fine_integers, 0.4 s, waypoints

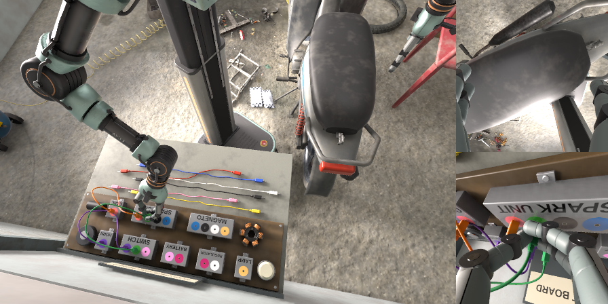R 155 -572 66, -3 -65 -76, 94 24 -25, 0, tips 0 -8 144, 12 -1 143, -12 12 147. L 502 327 221, 0 0 -100, 0 -100 0, 126, tips 0 75 145, 12 -74 147, -12 -74 147. Base. Camera 501 -447 844, -32 24 -91, 76 64 -10
15517,-57226,6637,15244,21563,-8293,0,0,-814,14425,1152,-74,14293,-1151,1179,14724,50151,32662,22068,31406,-2,-29,12610,0,7515,14544,1152,-7408,14653,-1152,-7408,14653,0,0,0

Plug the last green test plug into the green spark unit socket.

15312,-57272,5647,15269,21591,-8269,0,0,1119,13314,1152,-1060,13726,-1152,-1281,13455,50157,32658,22062,31407,-3,-48,12610,0,7515,14544,1152,-7410,14652,-1151,-7410,14652,-3,-4,1
